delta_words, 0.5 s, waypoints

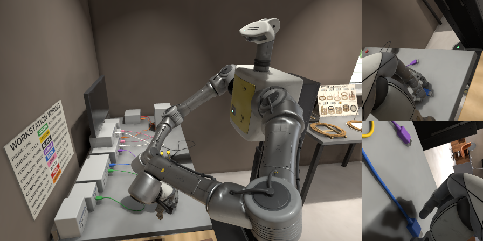R -45 753 693, 12 84 -53, 98 0 21, 19, tips 15 26 134, 17 75 136, 7 47 80, -11 43 71. L -53 634 555, -8 100 4, -46 0 -89, 19, tips 15 -26 134, 16 -75 135, 7 -47 80, -11 -43 71. Base. Camera 776, 1 42 91, 100 -1 0

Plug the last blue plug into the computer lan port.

R right 1 down 9 tipaway 0 close 3t500502501i500496500m500500500r500500500 L right 0 tipaway 0 close 1t500500500i500500500m499500499r500500500 B500500500
